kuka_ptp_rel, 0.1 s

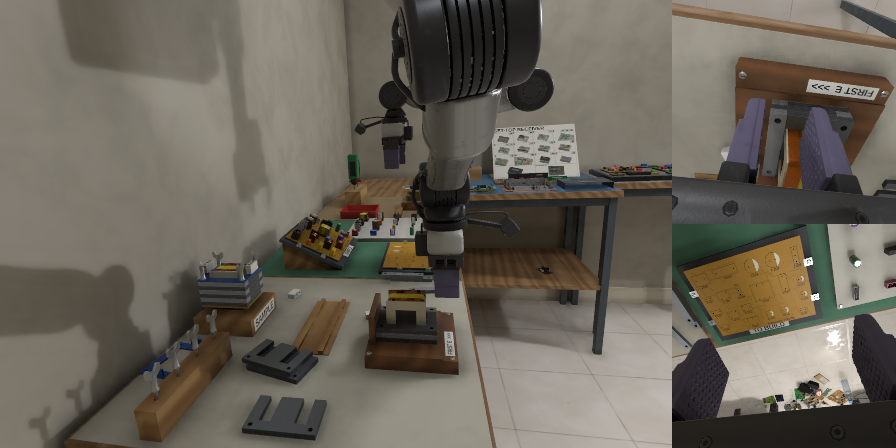R joints -42 9 1 139 7 -97 6, 142 -260 253, 0 0 -100, 1 -100 0, 94. L joints -20 44 -73 111 -7 -64 84, -21 198 95, -3 0 -100, -6 100 0, 29. Torso joints 656. Base. Camera -59 857 379, 32 -92 -25, -95 -31 -7

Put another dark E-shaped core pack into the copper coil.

L: PTP_REL {A1 2.43, A2 1.25, A3 -1.62, A4 1.36, A5 1.25, A6 -0.65, A7 -6.03}
L: GRIP(64.5)
